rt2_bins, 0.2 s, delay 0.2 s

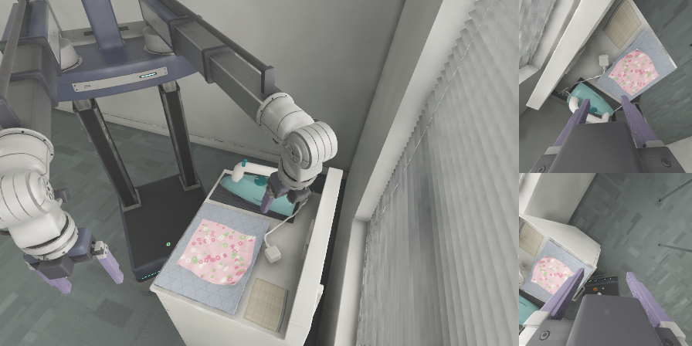R 753 -163 1026, 0 0 -100, -25 -97 0, 80. L 747 231 1040, -33 0 -94, 1 -100 0, 58. Camera 1097 3 1546, -63 32 -70, 44 90 1

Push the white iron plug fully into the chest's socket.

0 129 128 112 128 128 128 0 128 128 112 128 129 128 70
